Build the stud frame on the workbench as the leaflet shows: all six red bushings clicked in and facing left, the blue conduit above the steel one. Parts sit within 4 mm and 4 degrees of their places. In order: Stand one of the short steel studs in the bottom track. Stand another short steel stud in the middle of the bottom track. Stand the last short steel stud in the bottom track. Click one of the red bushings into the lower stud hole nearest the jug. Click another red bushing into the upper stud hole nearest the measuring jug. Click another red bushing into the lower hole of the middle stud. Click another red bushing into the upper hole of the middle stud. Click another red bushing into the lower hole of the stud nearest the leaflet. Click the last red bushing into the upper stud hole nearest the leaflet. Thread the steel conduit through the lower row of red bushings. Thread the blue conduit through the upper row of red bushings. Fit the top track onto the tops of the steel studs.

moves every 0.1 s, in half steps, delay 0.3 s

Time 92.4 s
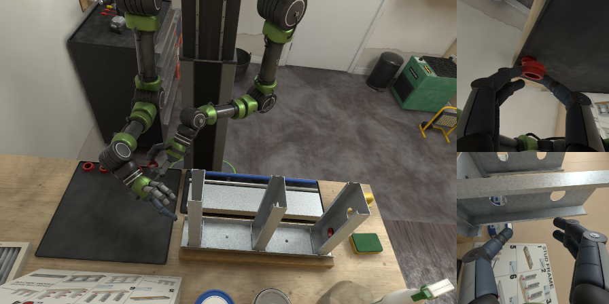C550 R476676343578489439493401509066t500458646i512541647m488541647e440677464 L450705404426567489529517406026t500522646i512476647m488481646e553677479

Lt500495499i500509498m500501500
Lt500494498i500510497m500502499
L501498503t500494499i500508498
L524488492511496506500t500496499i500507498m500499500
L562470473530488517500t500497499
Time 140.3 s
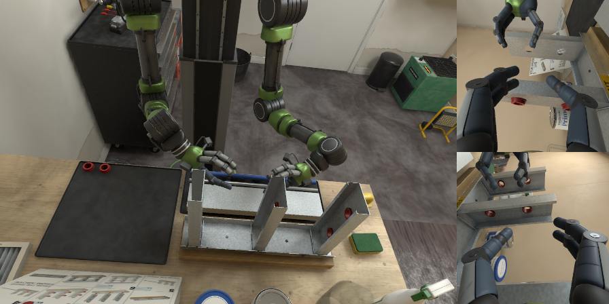C550 R509652360588502452502400501066t500458646i512541647m488541647e444676460 L543669365408494461498599490044t500531646i512470646m488470646e558676464

R321474509473532497500 L324532531471548475500
R322476501473538497500 L322532529471544475500
R320478494474542495500 L322532529468542476500
R320478492473546497500 L322532530467540478500
R320478492475548498500 L323532533467538478500
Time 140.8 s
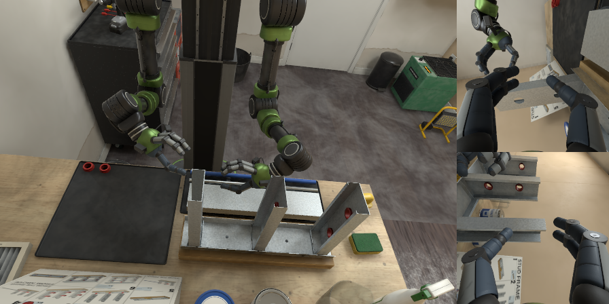C550 R476646365580493441504402517066t500458646i512541647m488541647e441677473 L509676372400506494508595469044t500531646i512470646m488470646e553676465

R321474496475550498500 L323532537467534478500
R322472501475550500500 L325532540466532477500
R321468507474552501500 L323534544466530477500
R331468510476552502500 L325534546463528478500
R375476511482540502500 L325534551461526478500
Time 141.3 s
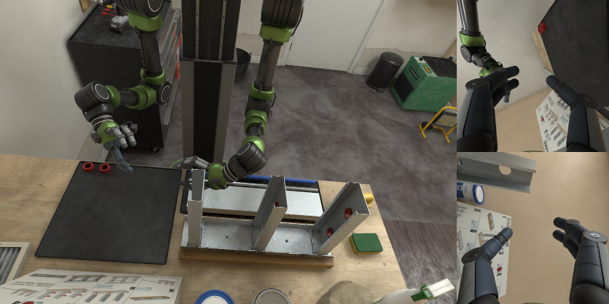C550 R441641363559480422510405531066t500458646i512541647m488541647e444677479 L474683379404523516511584447044t500531646i512470646m488470646e547676461

R425486508 L328534556459524479500
L330536561456522480500
L331536563454520481500
L334538569449518482500
L336540574445518481500
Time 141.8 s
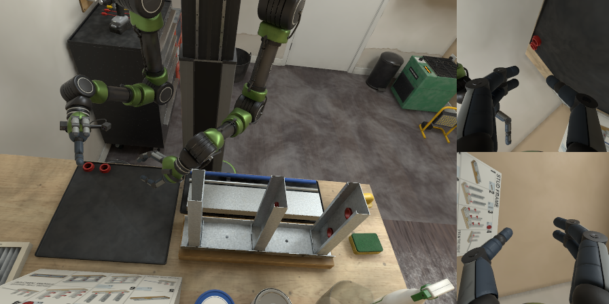C550 R418637363540472413519409538066t500458646i512541647m488541647e445677479 L441691389413542525510566425044t500531646i512470646m488470646e537674457

L344548574435518479500
L360552572430518477500
L401540552445514483500
L444522531465508490500
hold
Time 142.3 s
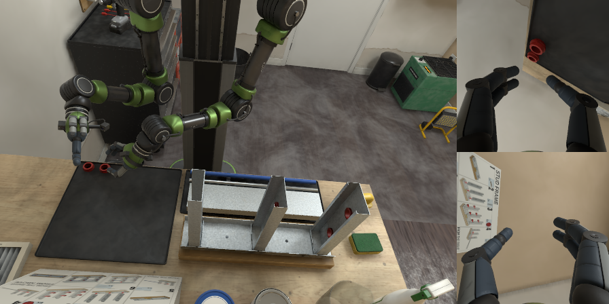C550 R417637363539472412519409538066t500458646i512541647m488541647e445677479 L410701402423562516506532406044t500531646i512470646m488470646e523671458

hold
hold
L499498502499500502500
L499498502
hold
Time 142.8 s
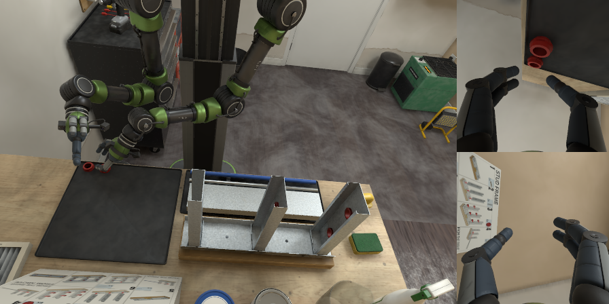C550 R417637363539472412519409538066t500458646i512541647m488541647e445677479 L403704405427567509504517402044t500531646i512470646m488470646e518669459

hold
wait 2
R506496502 L506498502
R508498503 L508498501
R508498503
hold
